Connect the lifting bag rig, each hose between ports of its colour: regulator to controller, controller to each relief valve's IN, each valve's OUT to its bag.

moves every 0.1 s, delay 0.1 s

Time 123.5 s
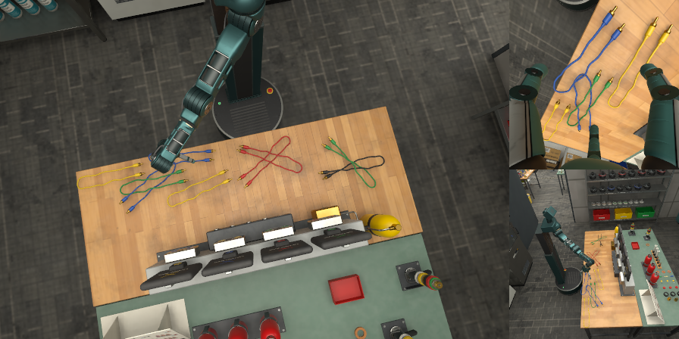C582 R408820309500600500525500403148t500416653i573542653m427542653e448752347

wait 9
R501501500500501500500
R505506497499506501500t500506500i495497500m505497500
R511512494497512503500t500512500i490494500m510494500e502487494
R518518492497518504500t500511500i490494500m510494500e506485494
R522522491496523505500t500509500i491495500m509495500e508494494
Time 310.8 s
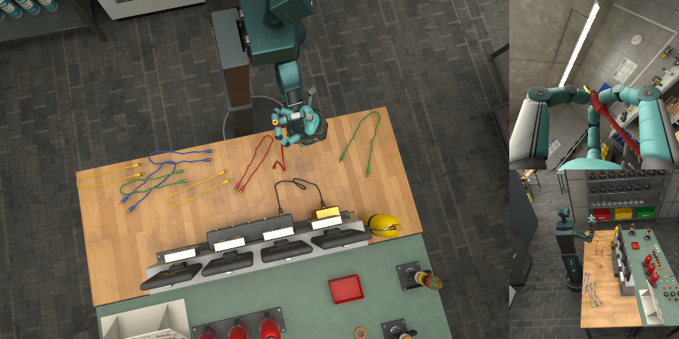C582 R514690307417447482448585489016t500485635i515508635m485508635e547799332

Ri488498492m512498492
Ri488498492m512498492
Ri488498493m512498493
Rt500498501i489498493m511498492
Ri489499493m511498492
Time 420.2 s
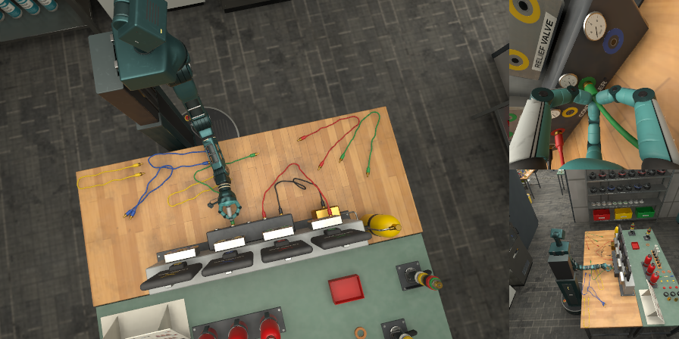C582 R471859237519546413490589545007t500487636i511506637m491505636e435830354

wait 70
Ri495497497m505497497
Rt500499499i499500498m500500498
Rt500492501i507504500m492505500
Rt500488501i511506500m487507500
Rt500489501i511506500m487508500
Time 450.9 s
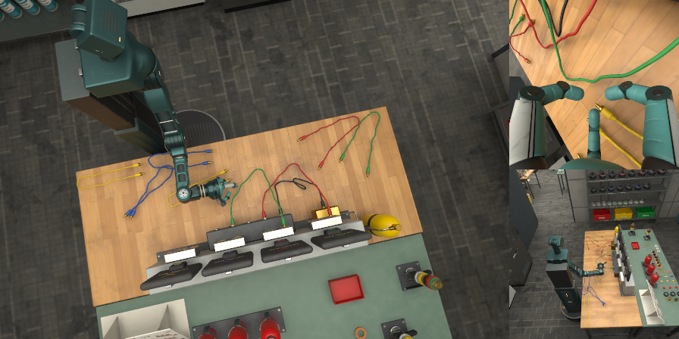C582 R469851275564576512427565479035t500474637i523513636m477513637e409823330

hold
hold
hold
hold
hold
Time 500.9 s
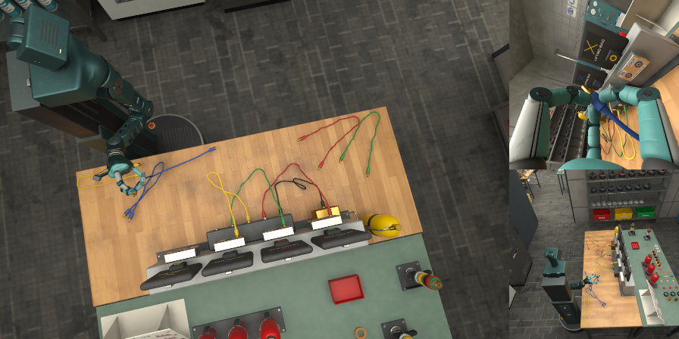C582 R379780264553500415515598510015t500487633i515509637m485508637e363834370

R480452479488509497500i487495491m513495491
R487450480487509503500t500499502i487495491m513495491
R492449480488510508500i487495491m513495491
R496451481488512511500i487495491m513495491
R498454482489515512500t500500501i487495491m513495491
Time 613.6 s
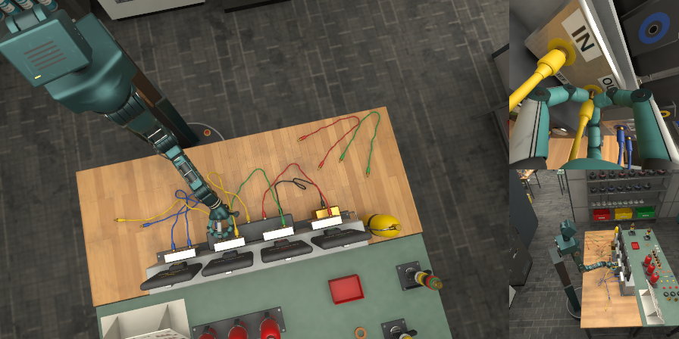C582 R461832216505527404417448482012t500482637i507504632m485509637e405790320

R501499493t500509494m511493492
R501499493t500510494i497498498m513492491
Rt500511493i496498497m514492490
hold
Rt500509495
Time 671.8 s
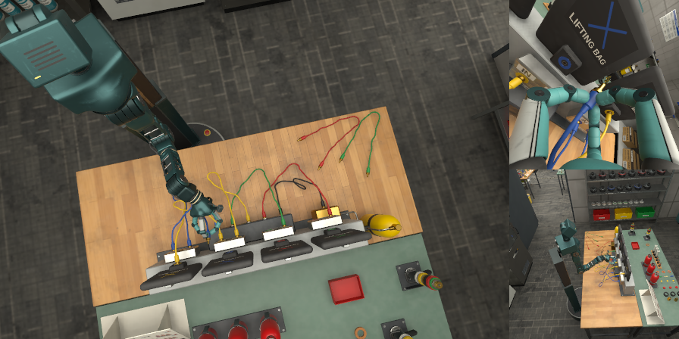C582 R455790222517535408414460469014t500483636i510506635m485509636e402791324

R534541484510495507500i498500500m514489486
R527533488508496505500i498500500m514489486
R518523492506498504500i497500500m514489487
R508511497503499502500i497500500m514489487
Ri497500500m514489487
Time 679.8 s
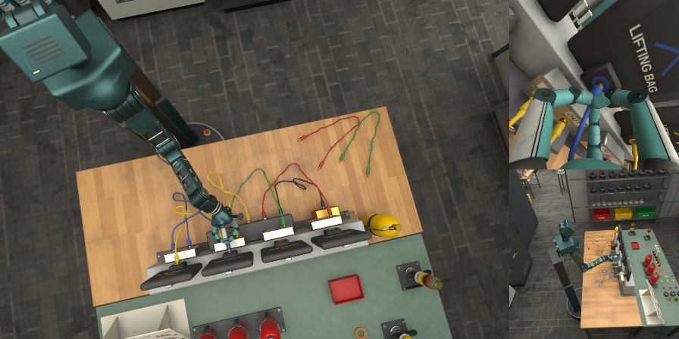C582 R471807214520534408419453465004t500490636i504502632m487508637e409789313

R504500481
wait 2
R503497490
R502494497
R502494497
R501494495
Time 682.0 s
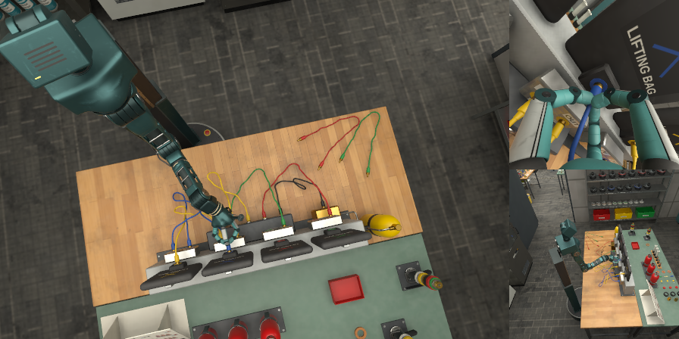C582 R472806213520534408419453465003t500490638i504502632m487507638e409789313

hold
Rt500526475i475486472m531482463
Rt500528471i473484467m533481457
Rt500527472i473485468m532481459
Rt500519481i481489480m526485471
Rt500501492i501501496m508496489
Rt500487499i517510503m492504497
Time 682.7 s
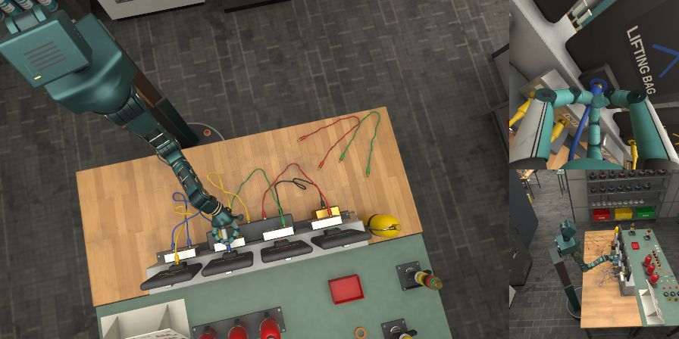C582 R472806213520534408419453465003t500489638i504502633m487507638e409789314

R501500500t500484501i520512504m489506498
Rt500484503m487507501
Rt500494500i508505502m493504501
Ri502501501m498501501
hold
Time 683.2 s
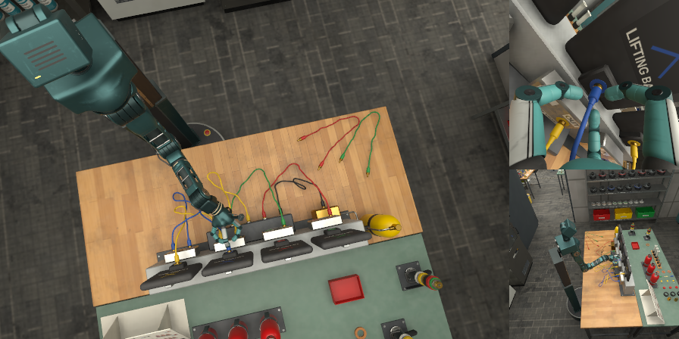C582 R472806213520533408419453465037t500473636i523513636m476514636e409789313

Rt500501500m501499500
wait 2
R500499501
R498496505
R497492512
R494484524
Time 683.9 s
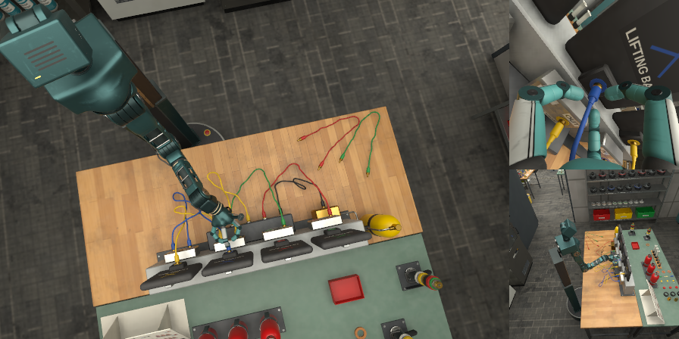C582 R472805214520533408419453465035t500474636i523513637m477513636e409789314

R490477535500501500500
R481478538501504499500
R474485534503507499500
R473493524503508499500
R477499514502507499500
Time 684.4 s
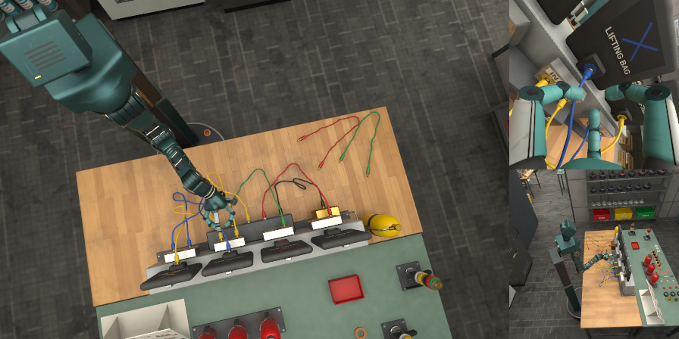C582 R463796230516535408417454468035t500474636i523513637m477513636e401791326

R487501505
R496501501
hold
hold
B499500500
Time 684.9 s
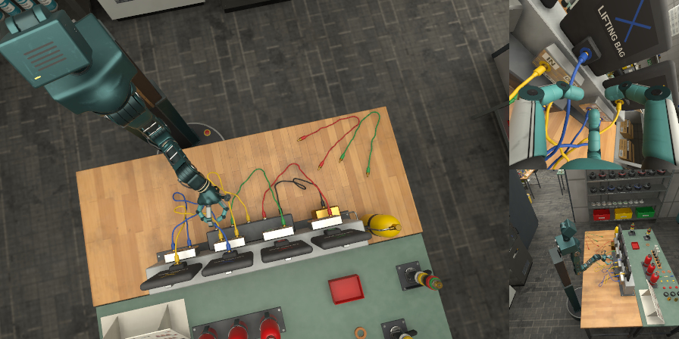C582 R457796234510537408415456472035t500474636i523513637m477513636e397791330

B491500500
B476500500
R498498502500500500500 B460500500
R496496505 B451500500
B451500500
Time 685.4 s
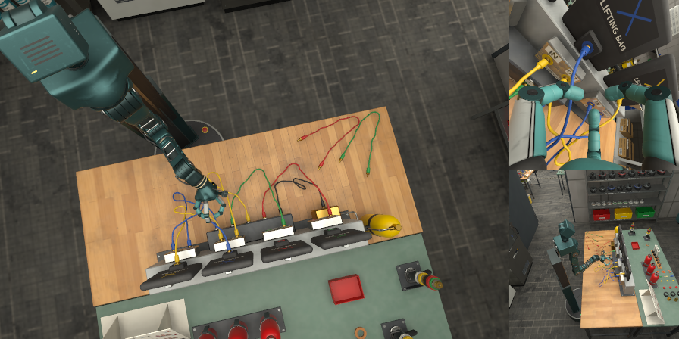C582 R452797240510538408415455472035t500474636i523513637m477513636e392791338

B459500500
B473500500
B489500501
B499500505
B502500513
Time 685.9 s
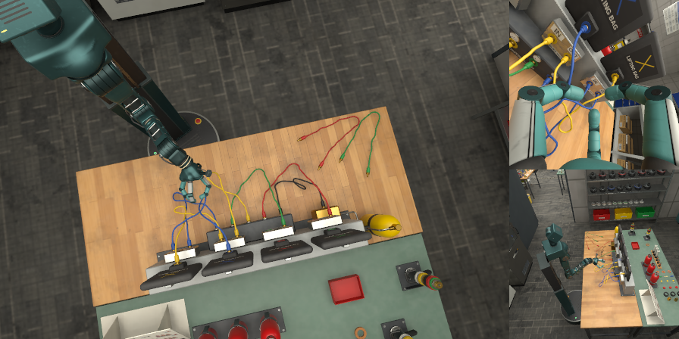C582 R439795257511537408415456472035t500474636i523513637m477513636e380791352

B501500523
B500500533
R499498504 B499500541
B500500548
B500500554
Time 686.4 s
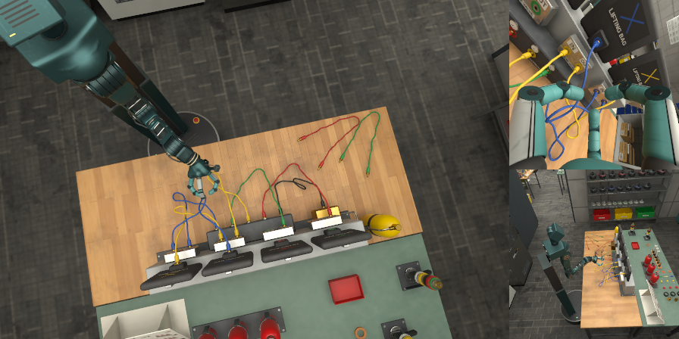C582 R450795263519537409418455464035t500474636i523513637m477513636e382791353

B500500561
R501501500 B500500566
B500500572
B500500576
B500500578
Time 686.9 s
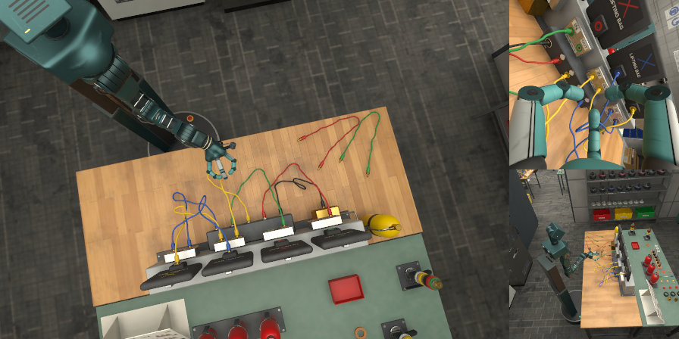C582 R472796284540537416429455446035t500474636i523513637m477513636e384791355

B500500580
B500500581
B500500582
B500500581
B500500579
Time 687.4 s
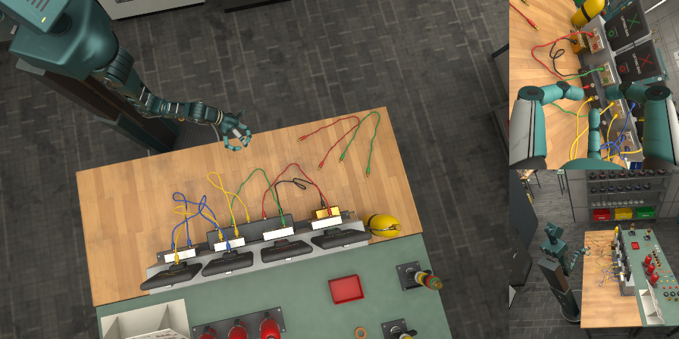C582 R491796319563537432448455427035t500474636i523513637m477513636e386791360

B500500576
B500500571
B500500566
B500500561
B500500554
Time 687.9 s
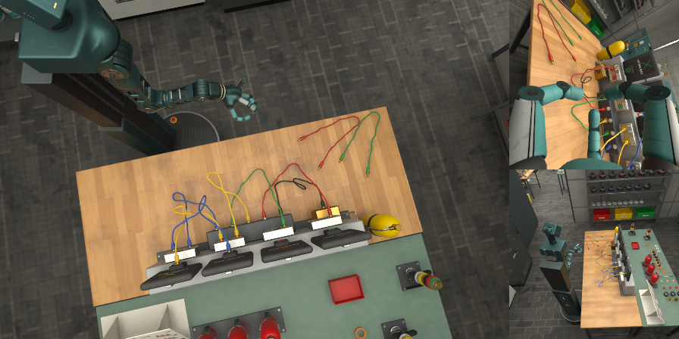C582 R499796354580537452470455416035t500474636i523513637m477513636e386791364

B500500547
R500500499 B500500539
B500500531
B500500522
B500500514
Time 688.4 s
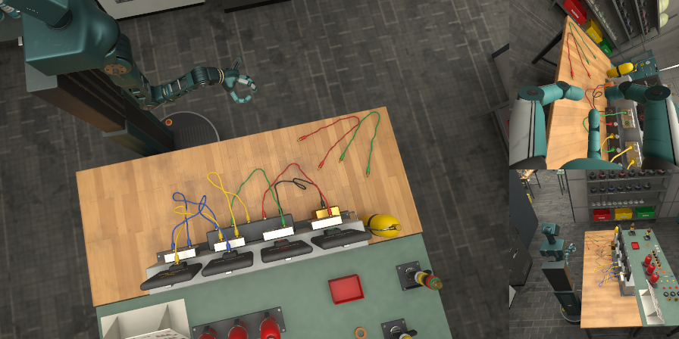C582 R499796376587537467485455412035t500474636i523513637m477513636e386791367

R500500499
B504500500
B511500499
B519500499
B526500500
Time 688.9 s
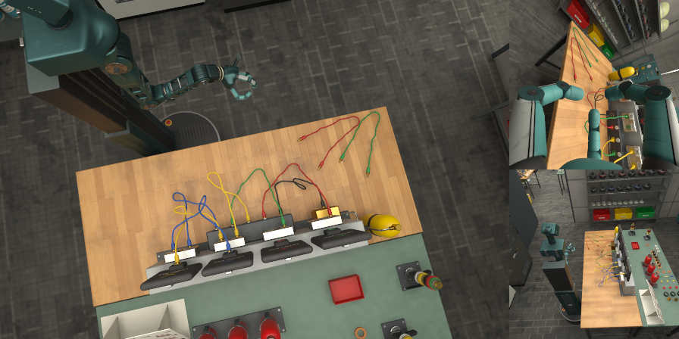C582 R499795379588537469487456411035t500474636i523513637m477513636e388791367

B533500500
B540500500
B546500500
R501500500 B551500500
B556500500
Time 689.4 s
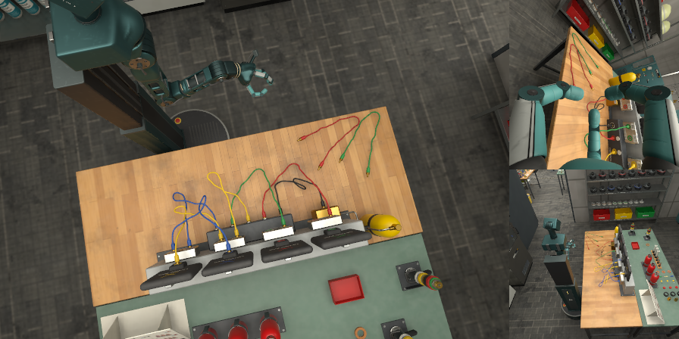C582 R519795383587537469487455411035t500474636i523513637m477513636e406791372

B560500500
B564500500
B567500500
B570500500
B572500500
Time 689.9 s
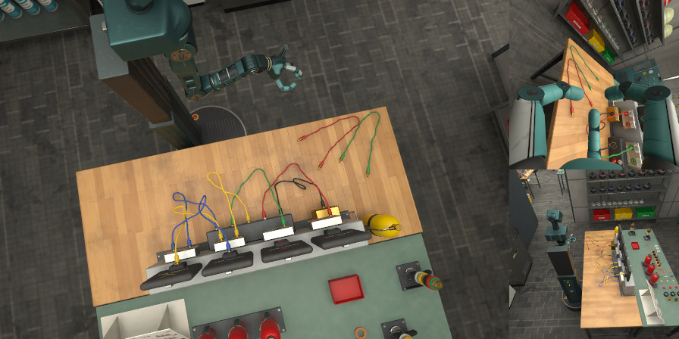C582 R551795390587537469487455411035t500474636i523513637m477513636e439791379

B572500500
B571500500
B570500500
B568500500
B566500500
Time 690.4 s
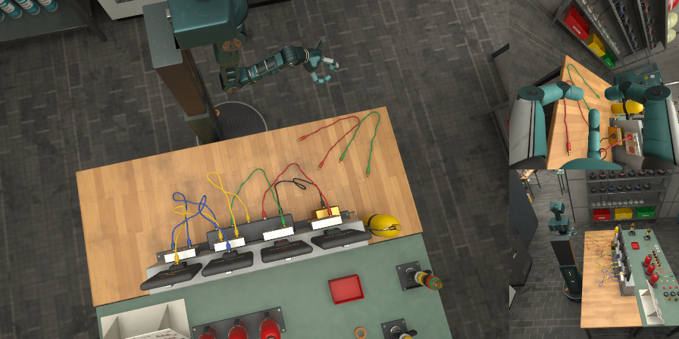C582 R590796399587537469487455411035t500474636i523513637m477513636e477791387

B563500500
B560500500
B556500500
B550500500
B544500500
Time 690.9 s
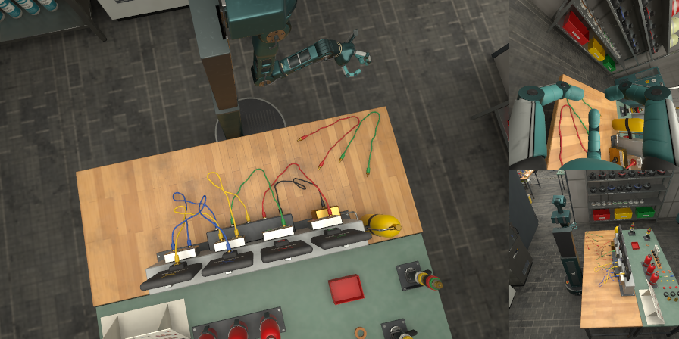C582 R623796406587537469487455411035t500474636i523513637m477513636e511791395

B537500500
B531500500
B524500500
B517500500
B510500500
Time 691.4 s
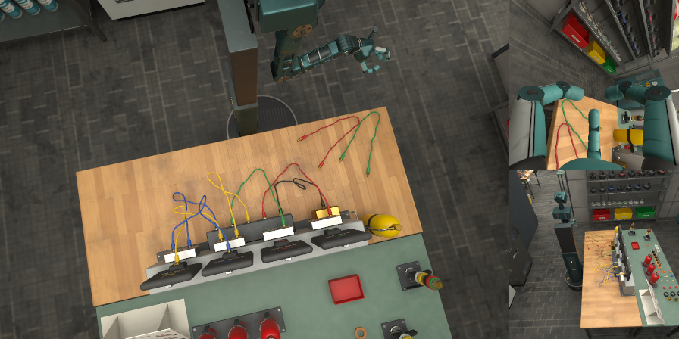C582 R642796410587537469487455411035t500474636i523513637m477513636e530791399

hold
hold
hold
hold
hold
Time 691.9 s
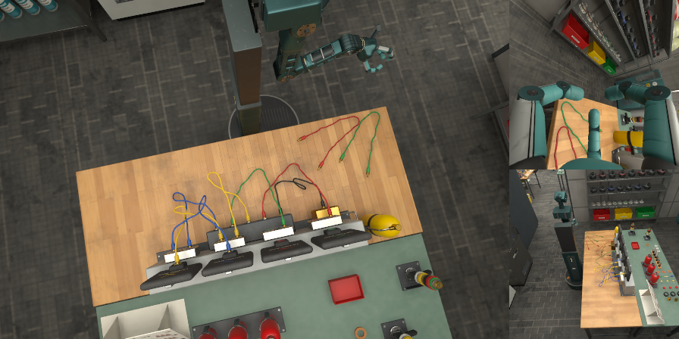C582 R644795411587537469487455411035t500474636i523513637m477513636e532791399

hold
R501501500
R499504500e500504500
R499509500e500510500
R500515500e500516500
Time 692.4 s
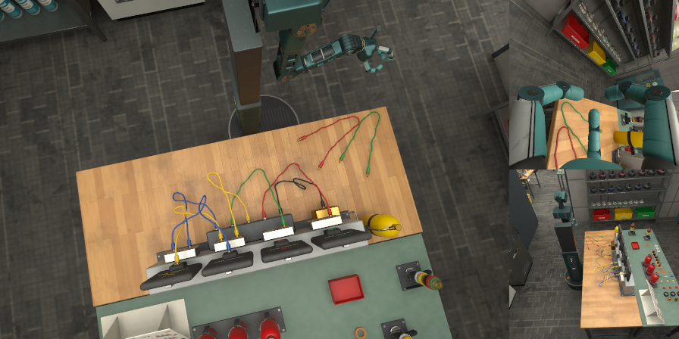C582 R644796411587537469487455411035t500474636i523513637m477513636e532791399

R501520500e500519500
R501525500e498521500
R500526500e498521500
R499522500e499521500
R499520500e500521500
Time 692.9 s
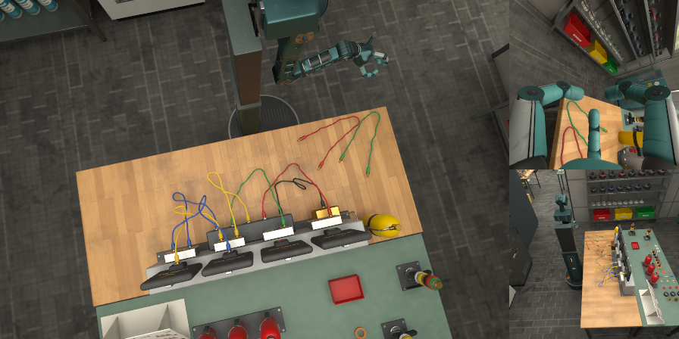C582 R645808411587537469487455411035t500474636i523513637m477513636e531801399

R500520500e500521500
R500521500e500521500
R501521500e500521500
R500521500e500521500
R500521500e500521500
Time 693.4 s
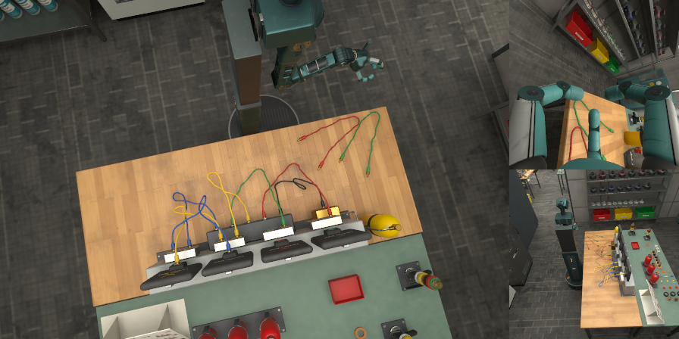C582 R644820411587537469487455411035t500474636i523513637m477513636e531813399

R500520500e500521500
R500520500e500521500
R500521500e500521500
R500521500e500521500
R500520500e500521500
